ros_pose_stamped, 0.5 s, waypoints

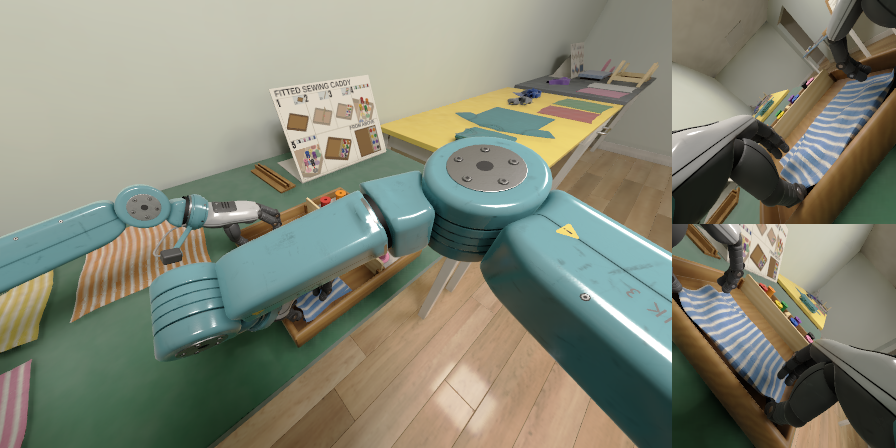R 437 52 818, 8 -11 -99, 74 -66 13, 37, tips 15 22 124, 21 74 125, 4 75 125. L 595 167 828, 21 -26 -94, -44 84 -33, 50, tips 15 -14 125, 21 -80 126, 4 -79 125. Base. Head 0 42. Camera 230 -1 1198, 74 0 -67, 0 -100 0
right_pose: {position: {x: 0.4366, y: 0.0519, z: 0.8182}, orientation: {x: 0.911, y: 0.407, z: 0.015, w: 0.066}}
right_gripper: {position: 0.0374}
right_thumb: {thumb_x: 0.0148, thumb_y: 0.0220, thumb_z: 0.1243}
right_index: {index_x: 0.0209, index_y: 0.0741, index_z: 0.1254}
right_middle: {middle_x: 0.0039, middle_y: 0.0746, middle_z: 0.1253}
left_pose: {position: {x: 0.5946, y: 0.1667, z: 0.8282}, orientation: {x: -0.242, y: 0.955, z: -0.155, w: 0.072}}
left_gripper: {position: 0.0503}
left_thumb: {thumb_x: 0.0150, thumb_y: -0.0144, thumb_z: 0.1246}
left_index: {index_x: 0.0207, index_y: -0.0799, index_z: 0.1257}
left_middle: {middle_x: 0.0043, middle_y: -0.0794, middle_z: 0.1249}
base: {forward: 0.0000, left: 0.0000, turn_left: 0.000}
head: {pan: 0.000, tilt: 0.732}

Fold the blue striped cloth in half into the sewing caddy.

right_pose: {position: {x: 0.4345, y: 0.0543, z: 0.8310}, orientation: {x: 0.911, y: 0.408, z: 0.013, w: 0.054}}
right_gripper: {position: 0.0485}
right_thumb: {thumb_x: 0.0155, thumb_y: 0.0112, thumb_z: 0.1245}
right_index: {index_x: 0.0209, index_y: 0.0749, index_z: 0.1255}
right_middle: {middle_x: 0.0039, middle_y: 0.0747, middle_z: 0.1252}
left_pose: {position: {x: 0.5916, y: 0.1699, z: 0.8400}, orientation: {x: -0.242, y: 0.957, z: -0.146, w: 0.068}}
left_gripper: {position: 0.0511}
left_thumb: {thumb_x: 0.0150, thumb_y: -0.0135, thumb_z: 0.1246}
left_index: {index_x: 0.0207, index_y: -0.0798, index_z: 0.1257}
left_middle: {middle_x: 0.0044, middle_y: -0.0795, middle_z: 0.1249}
base: {forward: -0.0001, left: 0.0000, turn_left: 0.000}
